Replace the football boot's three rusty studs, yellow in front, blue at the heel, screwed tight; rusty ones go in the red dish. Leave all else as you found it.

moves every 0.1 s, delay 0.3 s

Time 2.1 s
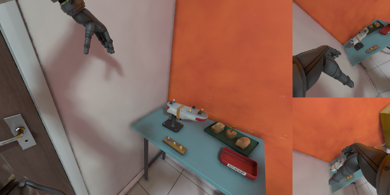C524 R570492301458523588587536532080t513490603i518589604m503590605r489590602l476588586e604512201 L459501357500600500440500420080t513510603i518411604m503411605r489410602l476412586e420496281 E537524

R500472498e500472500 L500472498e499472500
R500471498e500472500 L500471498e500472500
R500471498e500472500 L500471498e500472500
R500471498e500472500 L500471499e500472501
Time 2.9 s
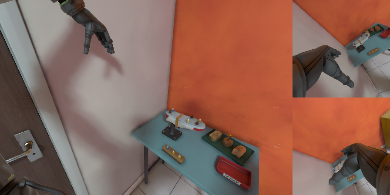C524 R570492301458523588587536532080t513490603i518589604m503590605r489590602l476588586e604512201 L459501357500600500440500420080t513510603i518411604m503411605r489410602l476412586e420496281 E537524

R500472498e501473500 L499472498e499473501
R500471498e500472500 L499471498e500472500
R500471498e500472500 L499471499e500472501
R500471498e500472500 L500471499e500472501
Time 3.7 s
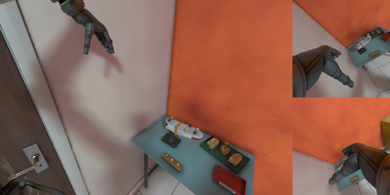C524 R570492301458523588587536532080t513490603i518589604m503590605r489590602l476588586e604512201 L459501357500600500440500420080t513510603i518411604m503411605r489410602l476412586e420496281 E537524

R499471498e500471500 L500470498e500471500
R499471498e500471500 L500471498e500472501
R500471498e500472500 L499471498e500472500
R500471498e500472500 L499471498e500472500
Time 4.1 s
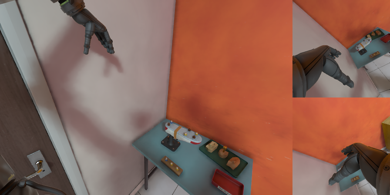C524 R570492301458523588587536532080t513490603i518589604m503590605r489590602l476588586e604512201 L459501357500600500440500420080t513510603i518411604m503411605r489410602l476412586e420496281 E537524

R500473498e501473500 L500472498e499472500
R500476498e501473499 L500475499e498473499
R500479498e502476499 L500479499e497476499
R500483499e501481499 L500484499e498481499
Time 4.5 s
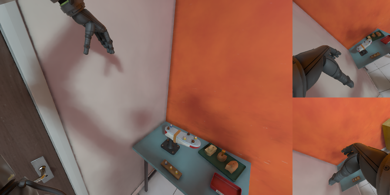C524 R570492301458523588587536532080t513490603i518589604m503590605r489590602l476588586e604511201 L459501357500600500440500420080t513510603i518411604m503411605r489410602l476412586e420495281 E537524

R500488499e501487500 L500488498e499487499
R500493499
hold
hold
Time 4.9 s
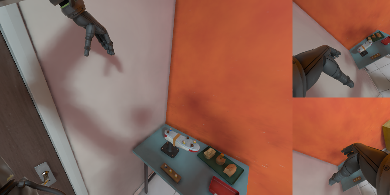C524 R570494301458523588587536532080t513490603i518589604m503590605r489590602l476588586e604512200 L459502357500600500440500420080t513510603i518411604m503411605r489410602l476412586e419497281 E537524

R499498498 L499498498
hold
hold
hold
hold
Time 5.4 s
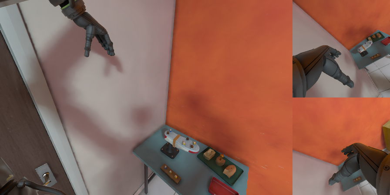C524 R570494301458523588587537532080t513490603i518589604m503590605r489590602l476588586e604512200 L459502357500600500440500420080t513510603i518411604m503411605r489410602l476412586e419497281 E537524

B501499505
B502496514
B504493524
B506491532
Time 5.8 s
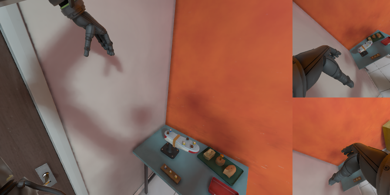C524 R570494301458523588587536532080t513490603i518589604m503590605r489590602l476588586e604512200 L459502357500600500440500420080t513510603i518411604m503411605r489410602l476412586e419497281 E537524

B508489541
B509487549
B510485557
B511483564
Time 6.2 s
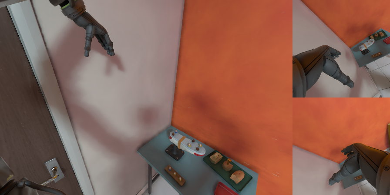C524 R570494301458523588588536532080t513490603i518589604m503590605r489590602l476588586e604512199 L459502357500600500440500420080t513510603i518411604m503411605r489410602l476412586e419497282 E537524

B513482570
L500499498 B514480575
B515479579
B515478583
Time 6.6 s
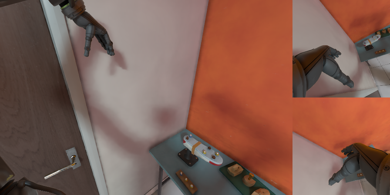C524 R570494301458523588587536532080t513490603i518589604m503590605r489590602l476588586e603512198 L459502357500600500440500420080t513510603i518411604m503411605r489410602l476412586e419497283 E537524

B516478585
B516478586
B516478586
B516478585
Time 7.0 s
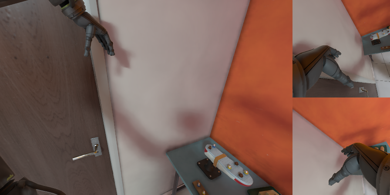C524 R570494301458523588587537532080t513490603i518589604m503590605r489590602l476588586e602512197 L459502357500600500440500420080t513510603i518411604m503411605r489410602l476412586e419497283 E537524

B516478583
B515479579
B514481575
B513482570
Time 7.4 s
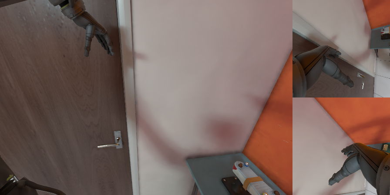C524 R570494301458523588587536532080t513490603i518589604m503590605r489590602l476588586e602512197 L459502357500600500440500420080t513510603i518411604m503411605r489410602l476412586e419497283 E537524

B512483564
B510485557
B509487550
B507489542
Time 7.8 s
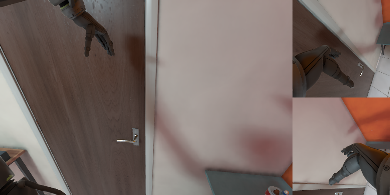C524 R570494301458523588587537532080t513490603i518589604m503590605r489590602l476588586e602512198 L459502357500600500440500420080t513510603i518411604m503411605r489410602l476412586e419497283 E537524

B506491533
B504494523
B502496514
hold
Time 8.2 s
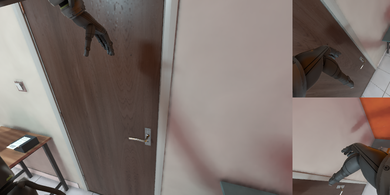C524 R570494301458523588587537532080t513490603i518589604m503590605r489590602l476588586e603512199 L459502357500600500440500420080t513510603i518411604m503411605r489410602l476412586e419497282 E537524

hold
hold
hold
hold
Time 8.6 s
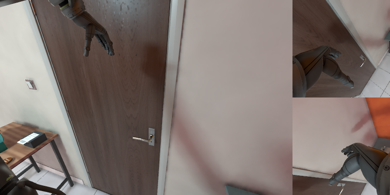C524 R570494301458523588587537532080t513490603i518589604m503590605r489590602l476588586e604512200 L459502357500600500440500420080t513510603i518411604m503411605r489410602l476412586e418497281 E537524

hold
E491503
E470510
E440521
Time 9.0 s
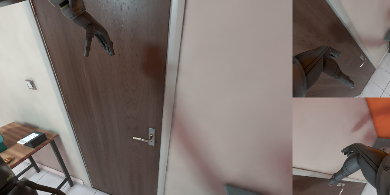C524 R570494301458523588587536532080t513490603i518589604m503590605r489590602l476588586e604512200 L459502357500600500440500420080t513510603i518411604m503411605r489410602l476412586e419497281 E537524

E408533
E378543
E355551
E340556
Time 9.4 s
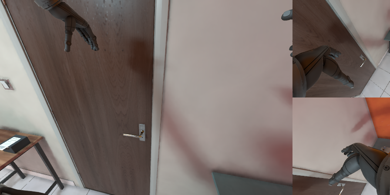C526 R559493310447523581582536544080t513490603i518589604m503590605r489590602l476588586e607511216 L441501350500600500452500412080t513510603i518411604m503411605r489410602l476412586e412496269 E529527

E334558
E338557
E352552
E374545
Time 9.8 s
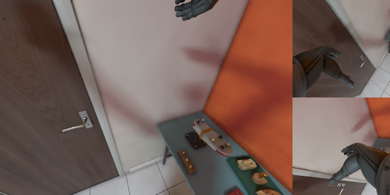C538 R504489332410523537544537582080t513490603i518589604m503590605r489590602l476588586e596507280 L383497299500600500509500400080t513510603i518411604m503411605r489410602l476412586e405491216 E495539

E403534
E438522
hold
hold
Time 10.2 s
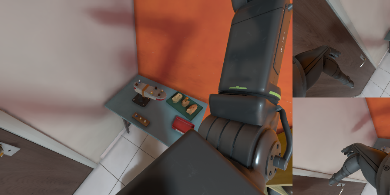C551 R445485319405523479488536592080t513490603i518589604m503590605r489590602l476588586e550503330 L365493223500600500565500424080t513510603i518411604m503411605r489410602l476412586e430488167 E460551

hold
hold
hold
hold
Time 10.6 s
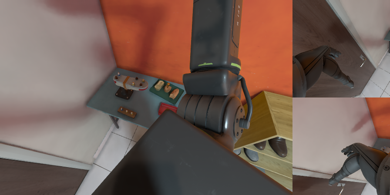C554 R432484310409523464474536589080t513490603i518589604m503590605r489590602l476588586e534502338 L368492203500600500576500435080t513510603i518411604m503411605r489410602l476412586e441487158 E451554

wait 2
R499500500503498500500
R494502500507496500500e492505504
R488504500511493499500e485509508
R483507501516490499500e479515511
R478509503520487500500e474520514
R473512506525485500500e470527516
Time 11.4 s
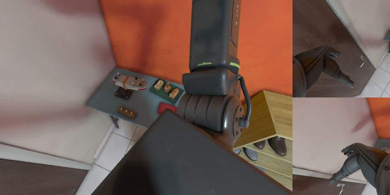C554 R431484310410524463472534590080t513490603i518589604m503590605r489590602l476588586e533503338 L368492203500600500576500435080t513510603i518411604m503411605r489410602l476412586e442487158 E450554

R470515509529484501500e465534517
R468519515532484502500e463542518
R467524521534485503500e462551518
R466529529536487504500e462559516
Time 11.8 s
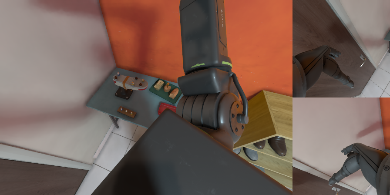C554 R424487311416533458461516591080t513490603i518589604m503590605r489590602l476588586e525508342 L368492203500600500576500435080t513510603i518411604m503411605r489410602l476412586e442487158 E450554

R467536539537490504500e465569514
R469544550538494504500e469576510
R473554561538498502500e473583505
R478566572538503499500e480588499
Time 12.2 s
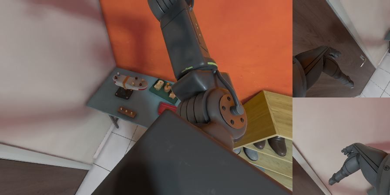C554 R413495317422547459445482582080t513490603i518589604m503590605r489590602l476588586e513523348 L368492203500600500576500435080t513510603i518411604m503411605r489410602l476412586e442487158 E450554

R486579580537507495500e486592492
R495592586536511491500e494591486
R507605589535514486500e503592479
R519616589534516480500e510587474
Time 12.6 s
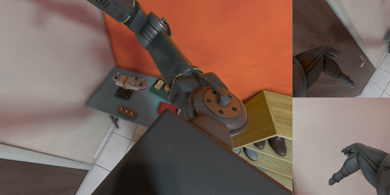C554 R403511335423559478442449564080t513490603i518589604m503590605r489590602l476588586e504547350 L369492202500600500576500435080t513510603i518411604m503411605r489410602l476412586e442486158 E450554

R532623584531516474500e515581469
R544626577528516470500e520573466
R554625566525514467500e523564464
R561619554522512466500e526555464
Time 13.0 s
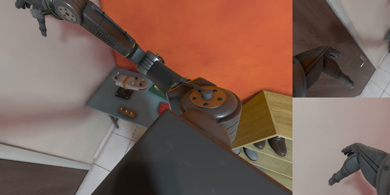C554 R403543364431571513441434547080t513490603i518589604m503590605r489590602l476588586e504577344 L369492202500600500576500435080t513510603i518411604m503411605r489410602l476412586e442486158 E450554

R565609543518510466500e525546465
R563594532514508468500e523537468
R557578523511506472500e520529473
R547560515508505477500e516521479
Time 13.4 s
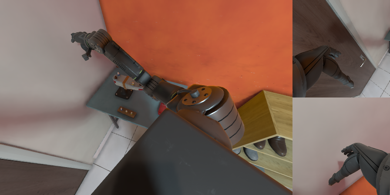C554 R419583389461581544427444539080t513490603i518589604m503590605r489590602l476588586e512599333 L369492202500600500576500435080t513510603i518411604m503411605r489410602l476412586e442486158 E450554

R535541509505503483500e511514485
R521523504503502490500
hold
R504503500
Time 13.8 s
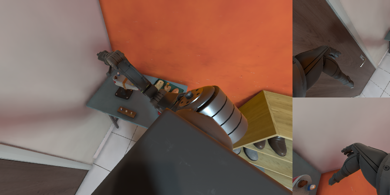C554 R439611398492581558415464538080t513490603i518589604m503590605r489590602l476588586e519610324 L369492203500600500576500435080t513510603i518411604m503411605r489410602l476412586e442486158 E450554

hold
hold
hold
hold
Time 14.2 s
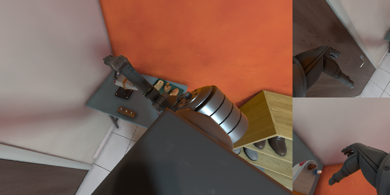C554 R444617400500580560413471539080t513490603i518589604m503590605r489590602l476588586e521612322 L369492203500600500576500435080t513510603i518411604m503411605r489410602l476412586e442486158 E450554

hold
R501498499
hold
R502498499
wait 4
